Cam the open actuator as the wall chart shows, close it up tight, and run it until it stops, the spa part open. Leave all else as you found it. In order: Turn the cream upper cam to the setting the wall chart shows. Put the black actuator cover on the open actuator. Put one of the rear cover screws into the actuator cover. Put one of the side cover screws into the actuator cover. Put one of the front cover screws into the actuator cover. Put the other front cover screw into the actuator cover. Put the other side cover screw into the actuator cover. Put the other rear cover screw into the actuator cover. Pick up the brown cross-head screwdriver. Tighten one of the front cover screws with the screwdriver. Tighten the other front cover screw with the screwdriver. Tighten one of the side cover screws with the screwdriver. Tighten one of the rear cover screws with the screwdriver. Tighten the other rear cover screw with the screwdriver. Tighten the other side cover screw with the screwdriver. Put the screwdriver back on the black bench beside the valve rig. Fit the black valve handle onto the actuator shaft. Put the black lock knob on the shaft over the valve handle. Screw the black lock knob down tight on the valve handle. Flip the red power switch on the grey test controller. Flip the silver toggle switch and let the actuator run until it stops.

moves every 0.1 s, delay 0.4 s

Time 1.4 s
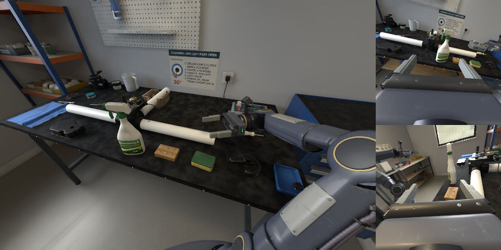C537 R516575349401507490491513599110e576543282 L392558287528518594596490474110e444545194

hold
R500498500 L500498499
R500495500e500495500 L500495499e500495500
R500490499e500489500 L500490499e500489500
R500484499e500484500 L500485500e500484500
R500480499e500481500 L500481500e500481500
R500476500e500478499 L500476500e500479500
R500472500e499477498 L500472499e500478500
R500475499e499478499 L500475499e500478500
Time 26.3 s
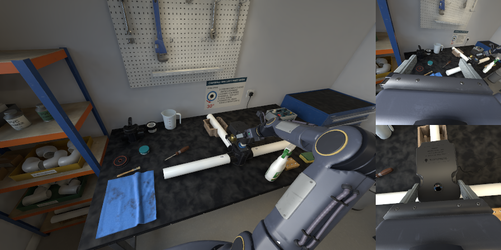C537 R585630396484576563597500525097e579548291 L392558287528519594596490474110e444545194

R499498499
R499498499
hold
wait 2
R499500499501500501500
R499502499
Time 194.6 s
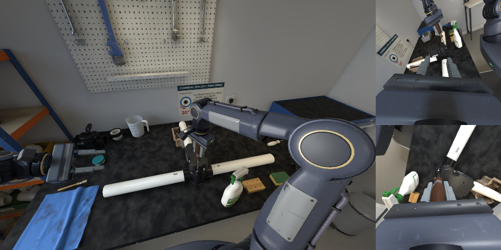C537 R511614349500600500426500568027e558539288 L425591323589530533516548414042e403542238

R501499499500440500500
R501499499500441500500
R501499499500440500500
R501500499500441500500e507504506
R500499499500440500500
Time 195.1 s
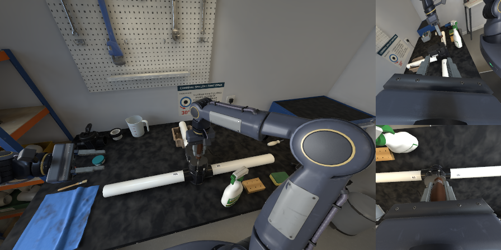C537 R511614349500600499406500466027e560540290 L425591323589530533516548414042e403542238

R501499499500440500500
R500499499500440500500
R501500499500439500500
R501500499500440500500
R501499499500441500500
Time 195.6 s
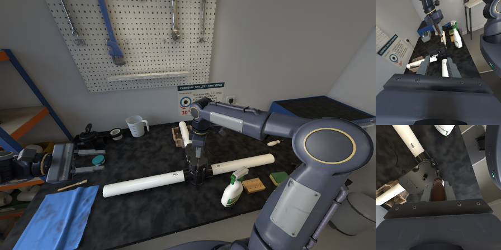C537 R511614349501600499485499401027e563542292 L425591323589530533516548414042e403542238

R500499499500441500500
R500499499500441501500
R500500499500440501500
R501500499500440500500
R501499499500443500500e508508508
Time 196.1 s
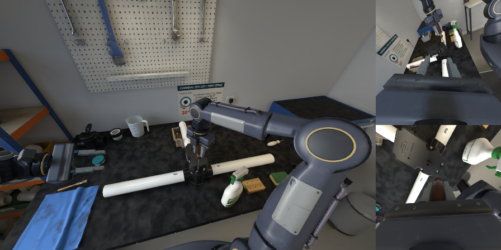C537 R511614349501600500587499450027e566544295 L425591323589530533516548414042e403542238

R500499499500465500500
R501499500500486500500
R500499499
hold
hold
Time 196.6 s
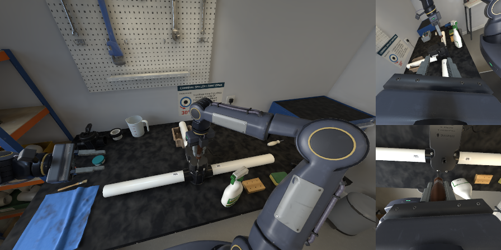C537 R511614349500600500591500542027e569546297 L425591323589530533516548414042e403542238

hold
R501504499
R501509499500505501500
R501509499500525501500
R500510499500546501500
R500511499500557500500
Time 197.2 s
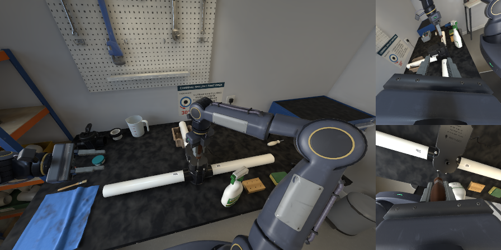C537 R511615349500600500585500553027e570547298 L425591323589530533516548414042e403542238

R501511499500560501500
R502511499500561501500
R502511498500561501500
R502511498499561501500
R502511498499562501500
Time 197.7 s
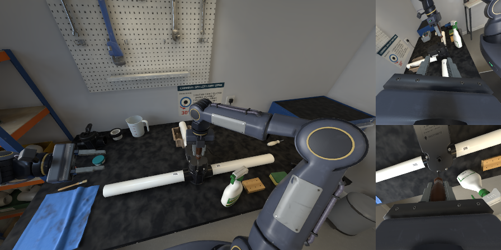C537 R511615349501600501599499490027e568545297 L425591323589530533516548414042e403542238

R501511498498561500500
R501511498498560500500
R501511498498562501500
R502511498499561501500
R502511498499562501500
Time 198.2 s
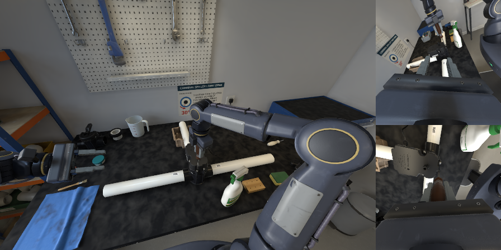C537 R511615349501600502527501404027e564542293 L425591323589530533516548414042e403542238

R501512498498562501500
R501512498498561501500
R501512498498560501500
R501512498499561501500
R502509498499562500500
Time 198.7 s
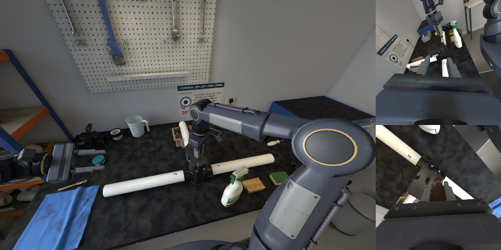C537 R511615349501600501426501433027e561540291 L425591323589530533516548414042e403542238

R502509498499563500500
R502509499498562500500
R502510499498562500500
R502510498499562500500e498499501
R502510498499563500500
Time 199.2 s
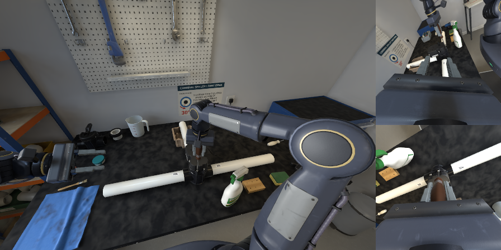C537 R511616349500600501405500533028e559539289 L425591323589530533516548414042e403542238

R502510498499562500500
R502510498499561500500
R502510498499561500500
R502510498499556500500
R502510499498551500500
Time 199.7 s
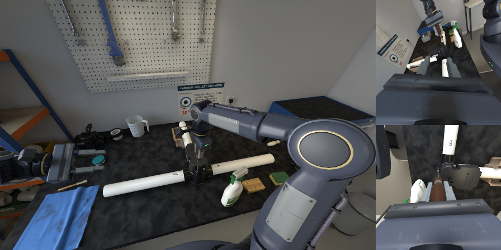C537 R511616349499600501485499599027e557538288 L425591323589530533516548414042e403542238

R502509499498541500500
R502509498499523500500
hold
R502509498
hold
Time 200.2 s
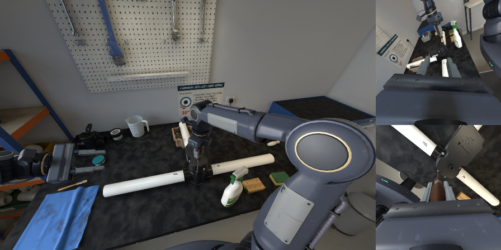C537 R511616349499600501565500576027e555537286 L425591323589530533516548414042e403542238

R502507499
R501500500
R501496500499491500500
R501495500500468500500
R501497499500449500500
R501498498500441500500
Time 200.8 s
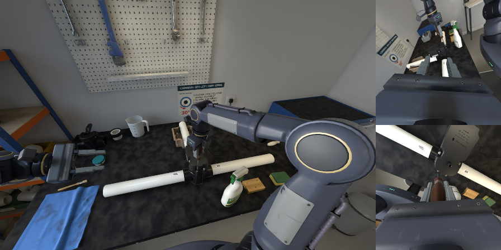C537 R511616349499600502574499567027e555537286 L425591323589530533516548414042e403542238

R501499499500441500500
R501499499500441500500
R501500499500440500500
R501500498500439500500
R501500498500440500500
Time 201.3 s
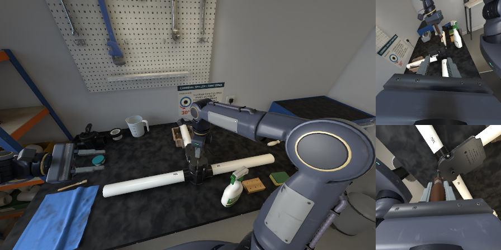C537 R511615349499600500511500599027e556538287 L425591323589530533516548414042e403542238

R501499499500440500500
R501499499500439500500
R501500499500440500500
R501500499500441500500
R501499499500440500500
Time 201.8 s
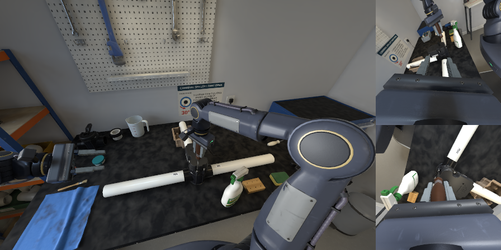C537 R511615348500600499417500556027e558539288 L425591323589530533516548414042e403542238

R501499500500440500500
R501500500500439500500
R501500499500440500500
R501499499500440500500
R501499499500440500500
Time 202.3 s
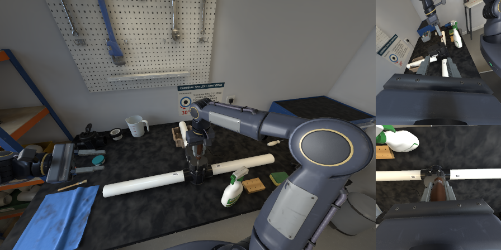C537 R511615348500600499407500463027e560540290 L425591323589530533516548414042e403542238

R500499500501439500500
R500500499501440500500
R501500499500440500500
R501499499500439500500
R501499499500440500500
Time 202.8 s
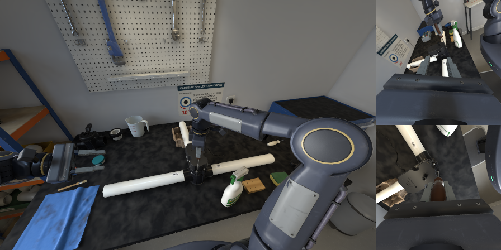C537 R511615349501600499490500400027e562541292 L425591323589530533516548414042e403542238

R500499499500441500500
R500500499500441500500
R500500499500439500500
R501499499500440500500
R501499499500449500500
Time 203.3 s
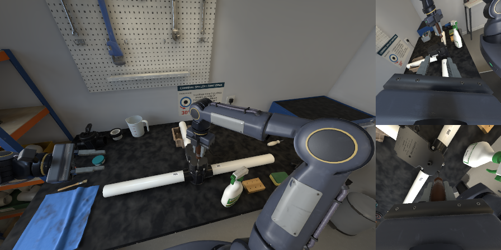C537 R511615349501600501584500446027e565542293 L425591323589530533516548414042e403542238

R501499499500472500500
hold
R500499499500499500500
hold
R500501499
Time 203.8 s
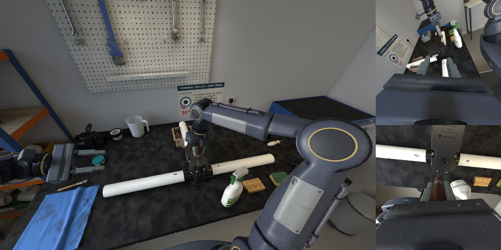C537 R511615349500600501587500550027e568545295 L425591323589530533516548414042e403542238

R500506499500499500500
R500510498500508500500
R501510499500531501500
R501512499500551501500
R501512499499561501500
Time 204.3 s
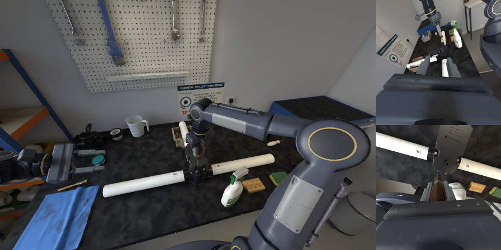C537 R511616349500600501585500552027e568545296 L425591323589530533516548414042e403542238

R502512499499561501500
R502512498499561501500
R502512498499561501500
R502512498499562501500
R502512498499562501500
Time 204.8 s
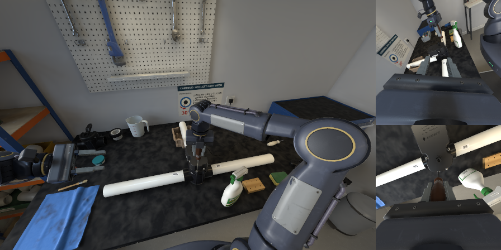C537 R511616349500600502596500473027e565543294 L425591323589530533516548414042e402542238

R502512498498561501500
R502512498498562501500
R501512498498562501500
R501512498498562501500
R501512498498563501500
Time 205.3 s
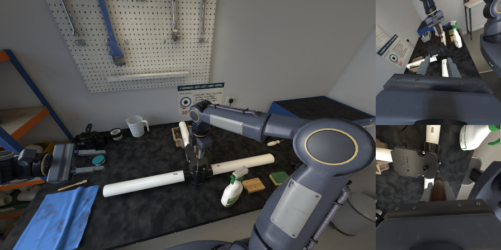C537 R511616349501600502532502405027e563541292 L425591323589530533516548414042e402542238

R501512498498563501500
R501512498498563501500
R502512498498562501500
R502512498498563501500
R501512498498561501500
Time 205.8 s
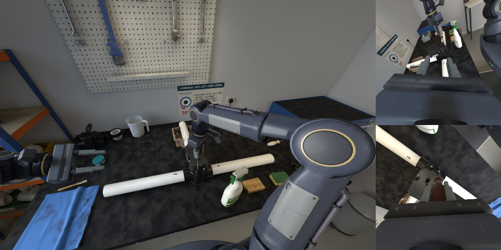C537 R511616349501600501423502436027e560540290 L425591323589530533516548414042e403542238

R501512498498562500500
R501512498498562500500
R502512498498563501500
R502512498498562501500e497500502
R502512498498561501500
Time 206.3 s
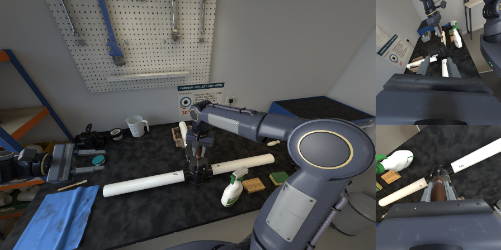C537 R511616349500600501408500538027e557538288 L425591323589530533516548414042e403542238

R502512498498562500500
R502512498498563500500
R502512498498562500500
R502512498498562500500
R502512498498554500500
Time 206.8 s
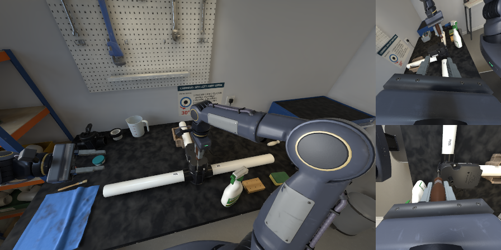C537 R511616349499600501492499600027e555538287 L425591323589530533516548414042e403542238

R502512497498532500500
hold
hold
hold
hold
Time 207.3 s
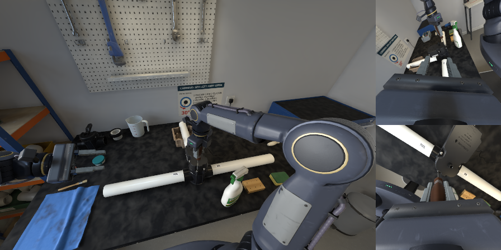C537 R511616349499600502572499570027e553537285 L425591323589530533516548414042e403542238

R501503499498500500500
R500496500498495500500
R500495500499475500500
R500496499500454500500
R501498498500444500500
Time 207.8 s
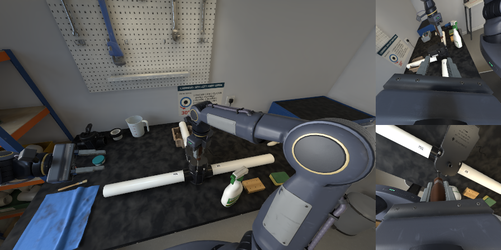C537 R511616349499600502574499567027e553537285 L425591323589530533516548414042e403542238

R501499499500441500500
R501499499500440500500
R501499499500440500500
R501499499500440501500
R501500499500439500500
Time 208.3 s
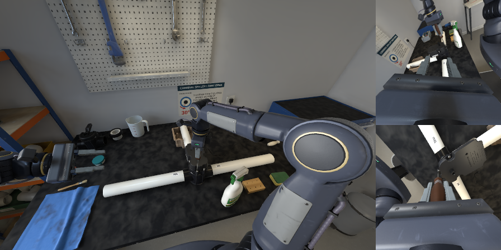C537 R510615349499600500517500598027e554537286 L425591323589530533516548414042e403542238

R501500499500439500500
R501500498500441500500
R501499499500440500500
R502499499500440500500
R501500499500439500500
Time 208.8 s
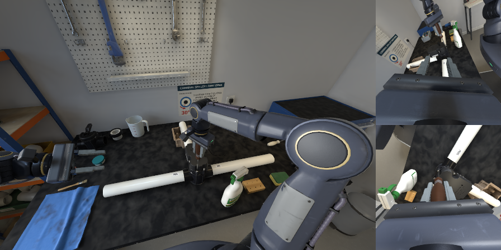C537 R510615348500600499415500552027e557538288 L425591323589530533516548414042e403542238

R501500499500439500500
R501500499500441500500
R501499500500440500500
R501499500500440500500
R501499499501441500500
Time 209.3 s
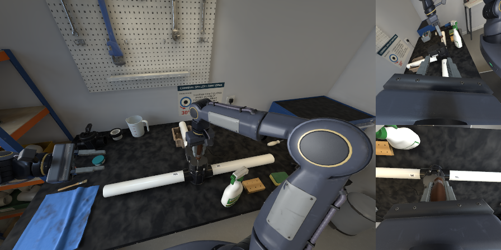C537 R511615348500600499409500458027e558539289 L425591323589530533516548414042e403542238

R501500499501441500500e508504504
R501499499500439500500
R501500499500440500500
R500499499500440500500
R500499499500440500500
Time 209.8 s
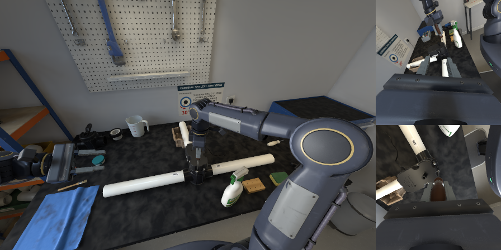C537 R511615349501600500495500400027e561540291 L425591323589530533516548414042e403542238

R500499499500440500500
R501500499500439500500
R501500499500439500500
R500500499500440500500
R500499499500444500500
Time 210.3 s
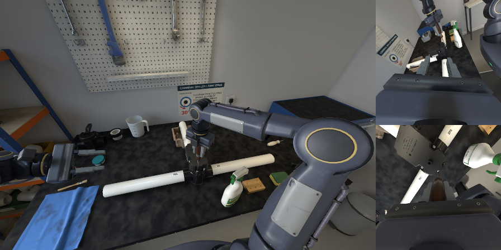C537 R511615349500600501591500458027e565542293 L425591323589530533516548414042e403542238

R501499499500464501500
hold
R501500499500498500500
hold
R500500499
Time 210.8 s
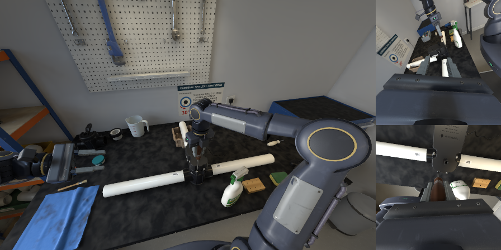C537 R511615349499600501586500551027e567544295 L425591323589530533516548414042e403542238

R500504499
R501509499500504499500
R501510499500524499500
R502511499500547500500
R502512499500560500500
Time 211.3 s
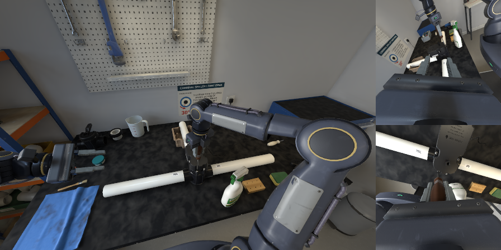C537 R510615349499600501585500552027e567544295 L425591323589530533516548414042e403542238

R502512498499564500500
R502512498499563500500
R503512498499563501500
R503512497498564501500
R502512497498563501500
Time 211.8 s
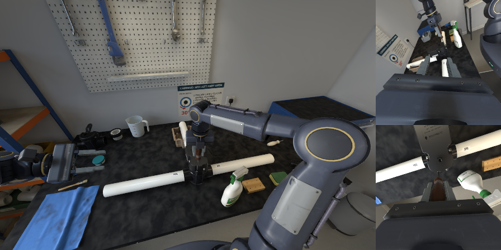C537 R510616349501600502599500490027e565543295 L425591323589530533516548414042e402542238

R502512497498562500500
R502512497498559500500
R502512498498540501500
hold
R501512498497504500500
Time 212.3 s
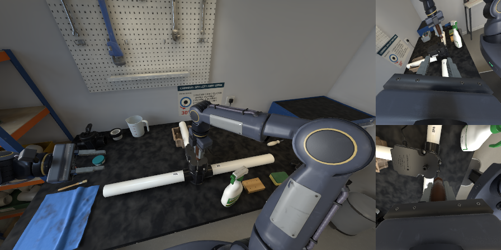C537 R511616349501600502526502403027e562541291 L425591323589530533516548414042e403542238

hold
hold
R502512497498506501500
R502512497498512501500
R502512498498520501500
